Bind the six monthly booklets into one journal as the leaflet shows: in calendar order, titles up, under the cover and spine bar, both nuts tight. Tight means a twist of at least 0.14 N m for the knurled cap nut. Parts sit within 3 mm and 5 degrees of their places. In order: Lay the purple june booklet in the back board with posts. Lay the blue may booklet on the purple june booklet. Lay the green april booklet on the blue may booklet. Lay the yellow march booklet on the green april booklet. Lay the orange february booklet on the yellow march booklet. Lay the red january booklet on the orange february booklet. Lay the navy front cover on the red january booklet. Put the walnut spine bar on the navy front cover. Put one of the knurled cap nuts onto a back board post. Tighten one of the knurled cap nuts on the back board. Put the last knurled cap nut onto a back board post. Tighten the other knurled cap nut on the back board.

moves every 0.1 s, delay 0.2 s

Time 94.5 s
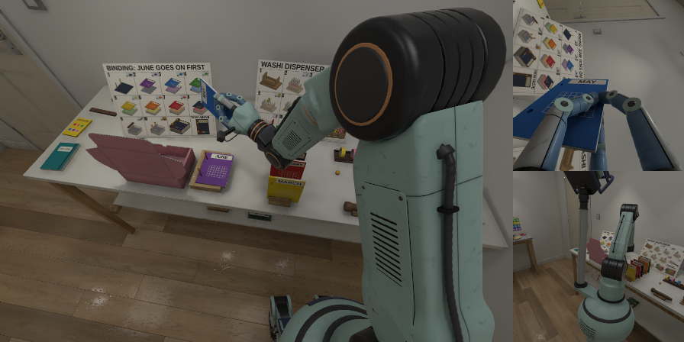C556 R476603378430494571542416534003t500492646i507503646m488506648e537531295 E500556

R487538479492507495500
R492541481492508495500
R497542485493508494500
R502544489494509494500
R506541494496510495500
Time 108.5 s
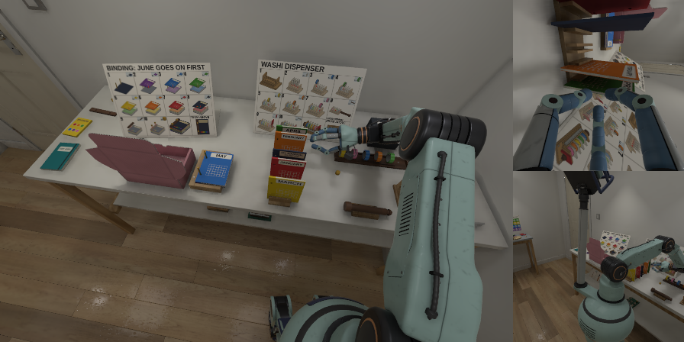C556 R560656388407534514478418554023t500481646i517510647m483510647e591578319 E500556

R480507503
R485505502
R491503502t500505500i495498500m505497500
R496502501
R498501500i495497500m505497500
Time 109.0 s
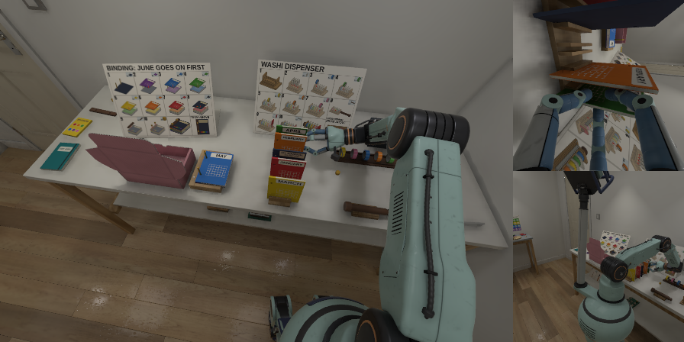C556 R550660390407535514477419553023t500481646i517510647m483510647e586578321 E500556

Rt500505500i495497500m505497500
R499500501t500504500i495497500m505497500
Rt500505500i495497499m501500499
R500499500t500499500i494497499
Rt500499500i494497499
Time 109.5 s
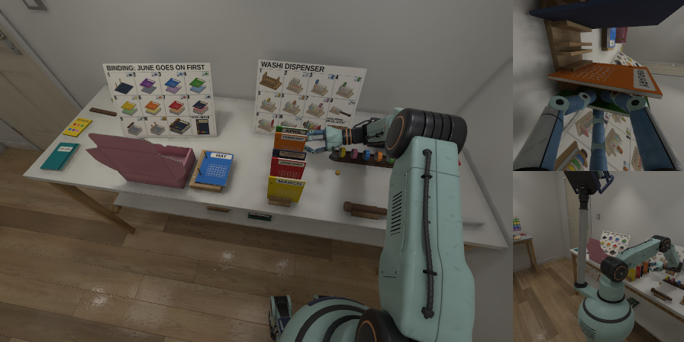C556 R549660390407535514477419553010t500488647i511506647m489506648e585579322 E500556

hold
R500499500t500504498i495497497m506497497
Rt500513493i485492489m517490490
Rt500521488i476487480m526485481
Rt500521487i474486477m529485478
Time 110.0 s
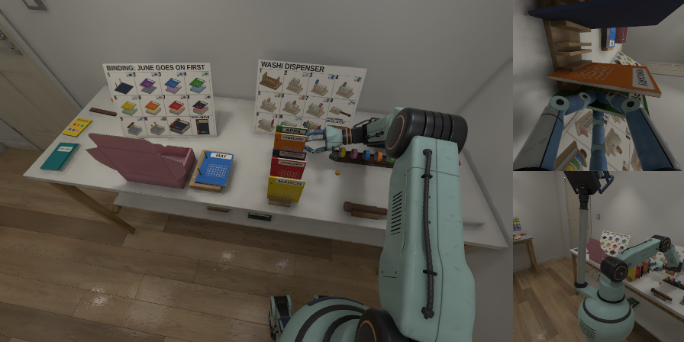C556 R549660390407535514477419553006t500489646i507503647m487506647e585578322 E500556

R500499500t500517490i477489482m525487482
R500495500t500511494i484492489m519490489
R500490500t500508496i488495493m514493492
R500485499t500505498i491497495m511495495
R500482499t500503498i493498496m509496495
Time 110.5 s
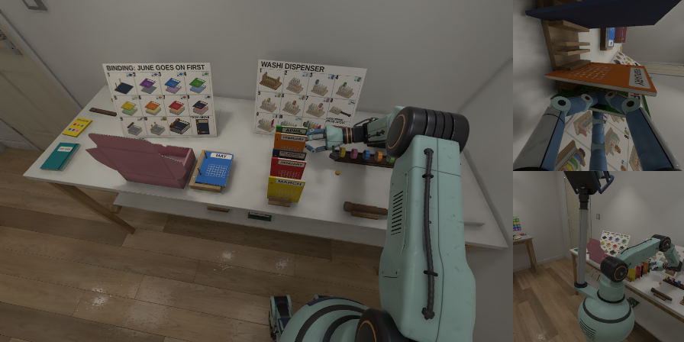C556 R549658390407535514477419553002t500492645i506501645m489505646e585578321 E500556

R501479500t500502499i495499497m507497497
R501479500t500502499i496499498m506497497
R500479500t500501500i497500499m505498498
R500479500500499501500
R500476500501499502500t500501500i497501499m504498498
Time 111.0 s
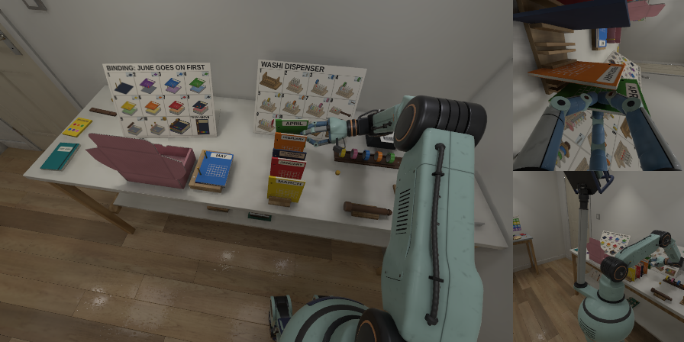C556 R549648390407535514477419554004t500491645i507502646m488506647e584570319 E500556

R500471500501500504500i498501499m504498498
R500467500501500506500
R500464500501500507500t500501499m504499498
R501462500501500507500
R500463500501499507500
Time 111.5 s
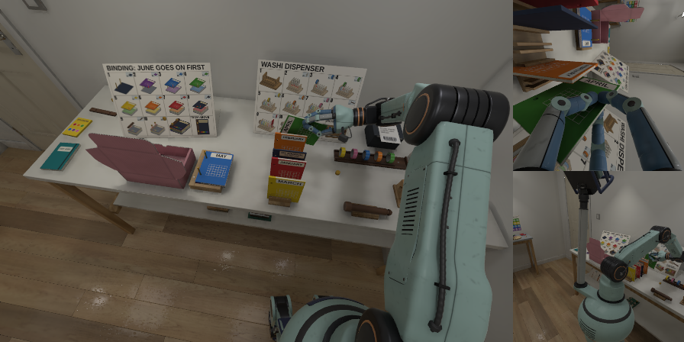C556 R549633390405529514482417552005t500490646i507503646m487506647e584562317 E500556

R500469500501499506500i499500500
R500479500501500505500m504499499
R500489500
hold
R500499500500500501500i498500499
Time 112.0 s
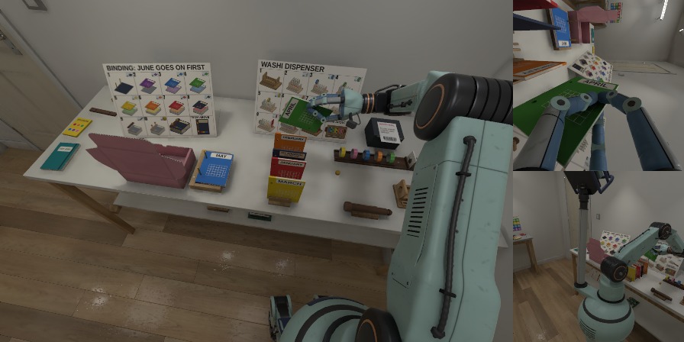C556 R549616390403519514491415551006t500490645i508503646m487506647e584556314 E500556

hold
Rt500502499i496499498m506497497
Rt500509495i487494492m515492491
R500498501t500517490i478489484m524487483
R497492506499503504500t500521487i474486479m529484478
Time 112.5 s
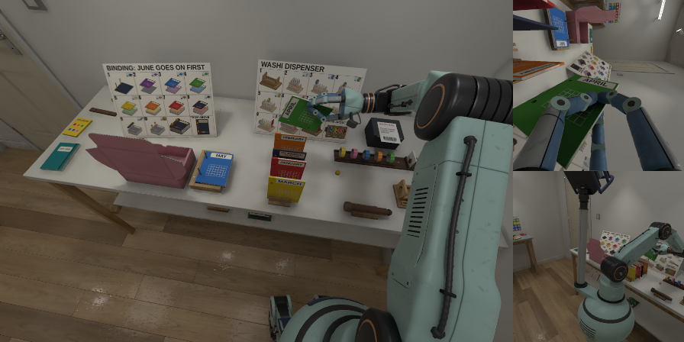C556 R549616390403518514492414551005t500490645i507502646m488506647e584556314 E500556

R493486512498506508500
R483481515497508512500t500519488i474487479
R472477517495510516500
R464479514492509518500
R461482510491508518500
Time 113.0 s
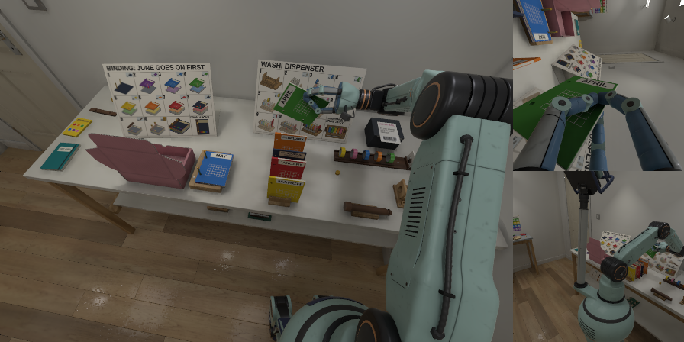C556 R544608396403505523509417554001t500493644i506501645m489505646e582556314 E500556

R459485507490507517500
R456488504488506517500
R456492501487505516500
R456494498487505516500m527485479
R458498495486505515500
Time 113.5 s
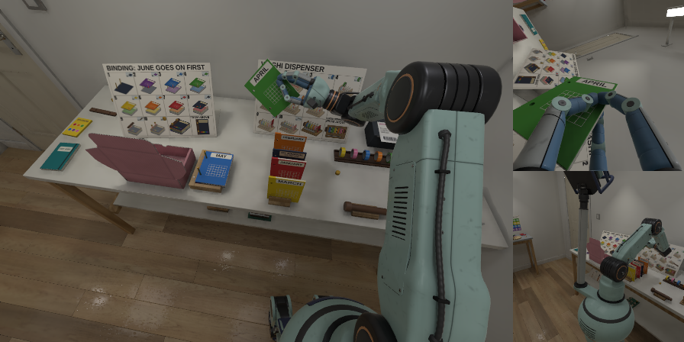C556 R521599400409481538541437566001t500493644i506501645m489505646e569552314 E500556

R459502492485504515500
R459505488484504514500t500518488
R460508486483505513500
R462512483482505512500
R465515481482504511500
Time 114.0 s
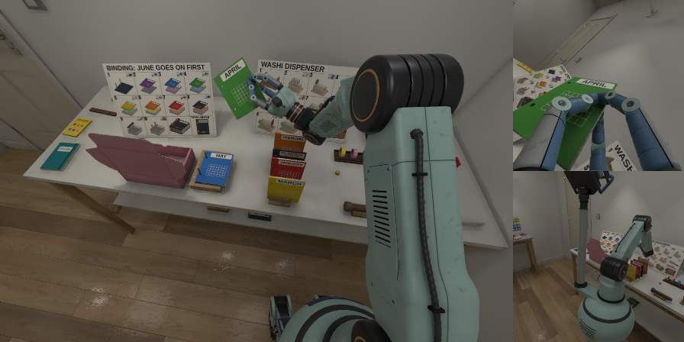C556 R498599397421470553560472575001t500493644i506501645m489506646e554548313 E500556

R468518478482504510500
R470521476482505510500
R473524473482506509500
R477527471482506507500
R481530469482506507500
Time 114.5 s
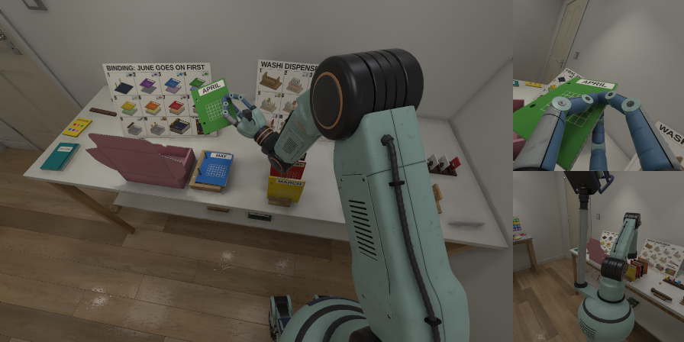C556 R480609385432476569569511572001t500493644i506501645m489506646e538545308 E500556

R485531468482507506500
R491533468482509505500
R495536468483510504500
R501538470484511504500
R507539472485512504500
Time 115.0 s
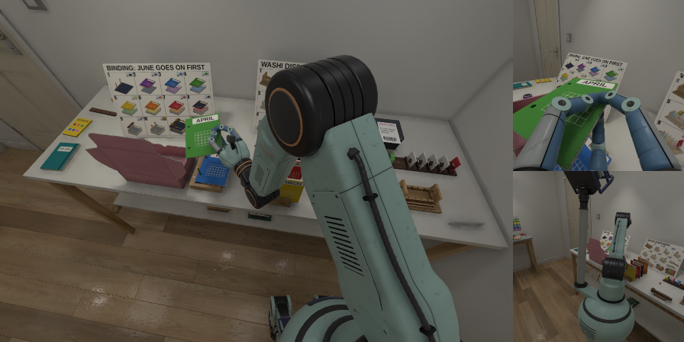C556 R473627368445496583575541552001t500493644i506501645m489506646e523545303 E500556

R513541477488514503500
R518540483490515503500
R517532492494513502500
R513523498497510501500
R507511500499505501500
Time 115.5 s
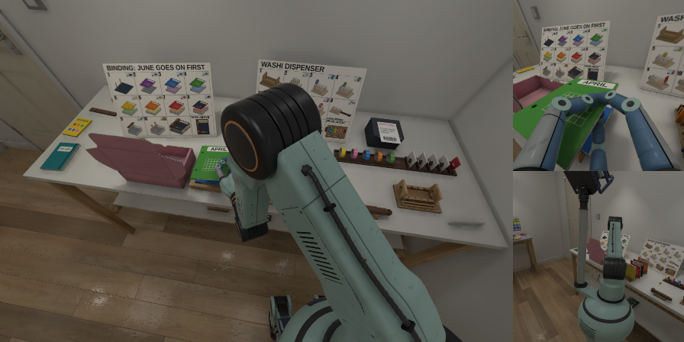C556 R480649356466513593581555522001t500493644i506501645m490506646e509552300 E500556

R503504500
hold
hold
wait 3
R499500500501499495500
R499501501503498490500
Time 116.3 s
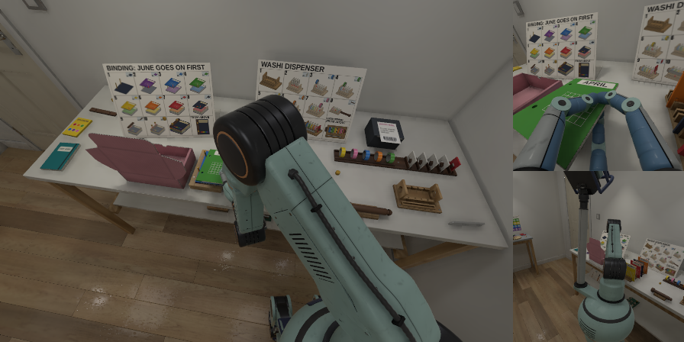C556 R483653356472514595581556516001t500493644i506501645m490506646e506557301 E500556

R500501501505497488500
R500501501505497489500
R500501501503498493500
hold
R500500500500500500500
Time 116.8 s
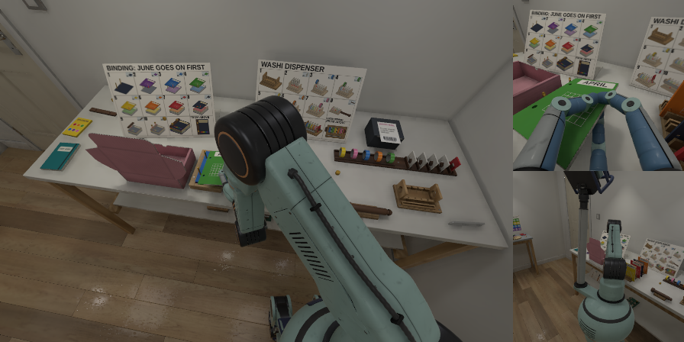C556 R482654357470513595589541522001t500493644i506501645m490506646e506559301 E500556

hold
hold
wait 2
R495501508500500505500
R489503516501500509500
R488505518501501509500
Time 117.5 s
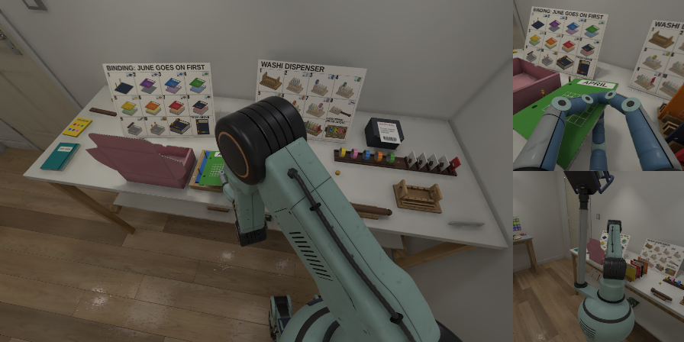C556 R482654357470513595589539523001t500493644i506501645m490506646e506559302 E500556

R489505516501501507500
R490505514501500506500
R493505512
R496506507500500502500
R498507502500500500500
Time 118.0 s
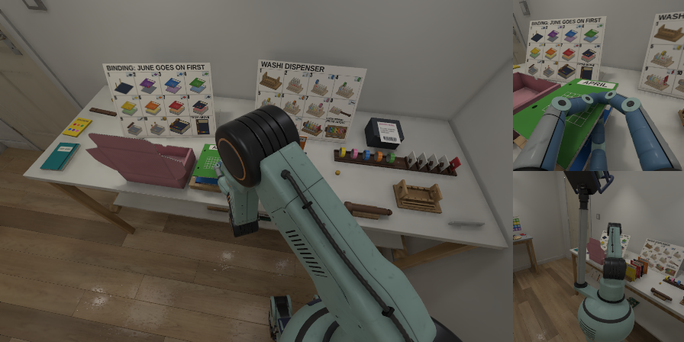C556 R476656366470507595583551523001t500493644i506501645m490506646e505565304 E500556

R500505500499499496500
R500502500499499494500
R500501499499500496500
R499501498
R498501500
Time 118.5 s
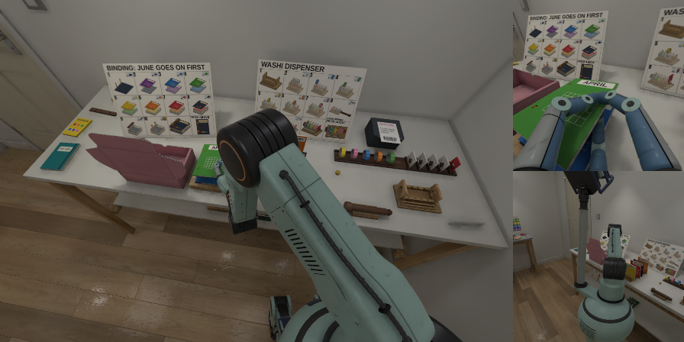C556 R475659368469509595585548523001t500493644i506501645m490506646e505567305 E500556

R498501502500500499500
R499500501500500498500
R500499500500500498500
R501499499500500498500
R501499500
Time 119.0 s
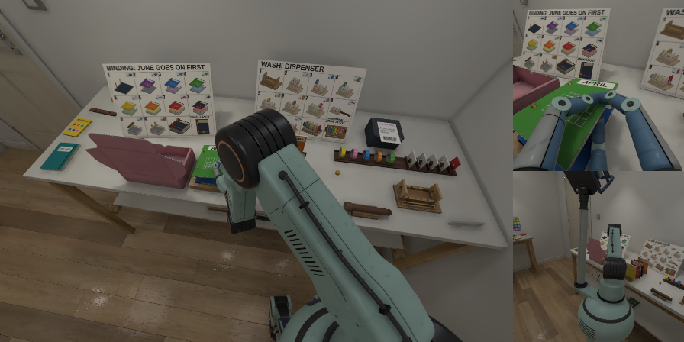C556 R475659367470510595586545523001t500493644i506501645m490506646e504567304 E500556

R500499500
hold
Rt500514492i480490485m521487486
Rt500505498i493496496m508495496
R501499500t500499500i501500500m499500500
Rt500497500i503502500m498502500
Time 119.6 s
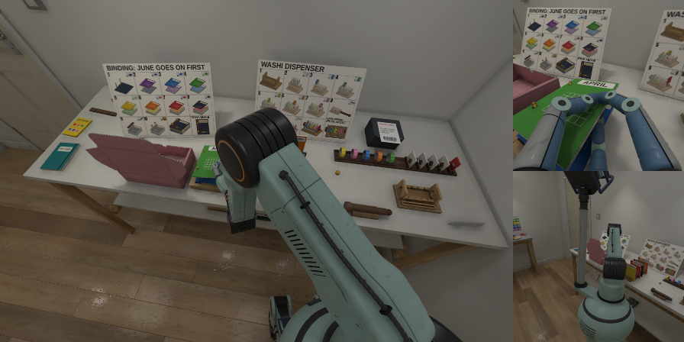C556 R475659367470511595587544523001t500493644i506501645m490506646e505566304 E500556

R501499500t500497499i503503499m497502499
R501498500
R502498499i502501500
R508500495
R514500492t500496501i506504501m498501500
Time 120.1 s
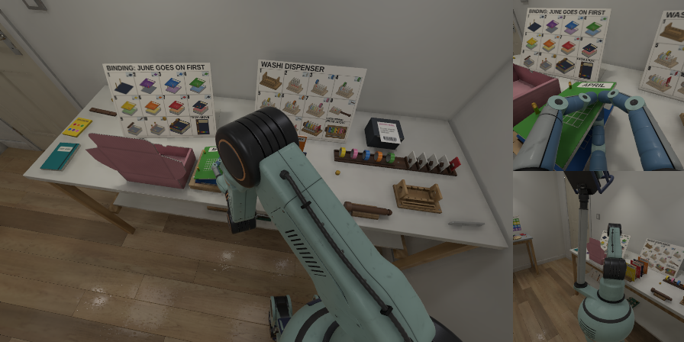C556 R475658367470511595587544523009t500489644i509503645m485509646e505565304 E500556

R518498490t500494501i506505501m498501499
R519495489t500493502i506505501
R515493492m500499500
R509491496i502502501m501500501
R500484498501495498500
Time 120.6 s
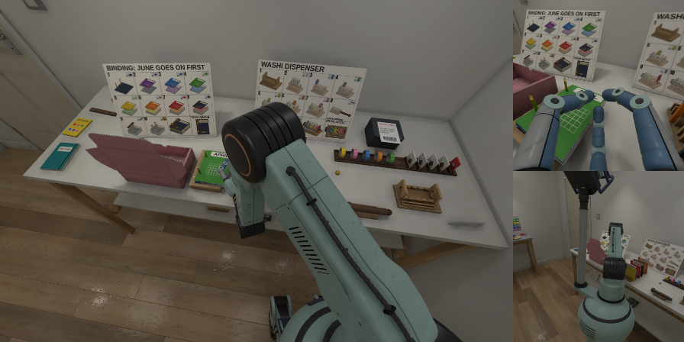C556 R482657363470511595587544523020t500483645i515508646m482510646e508564305 E500556

R494476498502490496500t500499500m501500500
R496466502505486494500
R500458506508484492500
R508456508511484491500
R515455509513485491500
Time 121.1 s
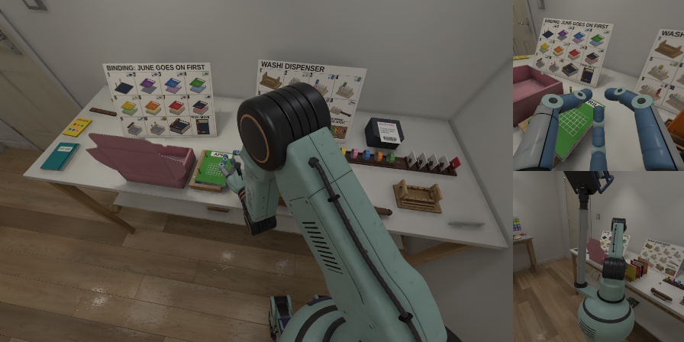C556 R483646362458509590585538536023t500481646i517509647m483510646e516553305 E500556

R522459510514487491500
R527463509515488490500
R531467507516489489500
R533471505516489489500
R536476502516490487500
